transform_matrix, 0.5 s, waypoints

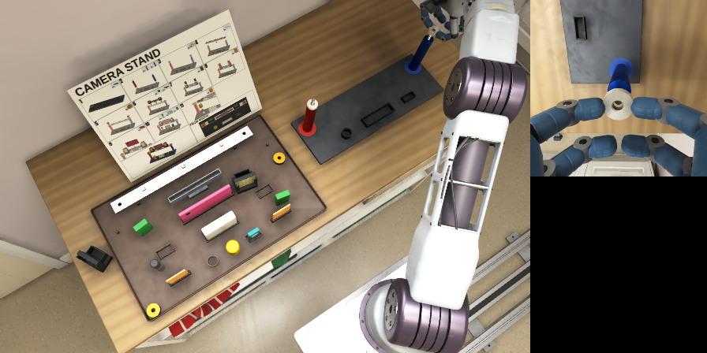R 804 -520 170, -3 -1 -100, 100 1 -3, 21, tips 19 -19 131, 18 19 130, -18 10 127, -18 -10 127. Camera 418 272 1097, 29 -19 -94, -54 -84 0
matrix: -0.007 0.999 -0.034 0.804 1.000 0.006 -0.006 -0.520 -0.006 -0.034 -0.999 0.170; gripper: 0.021; thumb: 0.019 -0.019 0.131; index: 0.018 0.019 0.130; middle: -0.018 0.010 0.127; ring: -0.018 -0.010 0.127

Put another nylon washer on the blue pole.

matrix: -0.006 0.999 -0.034 0.804 1.000 0.006 -0.007 -0.521 -0.006 -0.034 -0.999 0.156; gripper: 0.007; thumb: 0.019 -0.013 0.128; index: 0.018 0.010 0.127
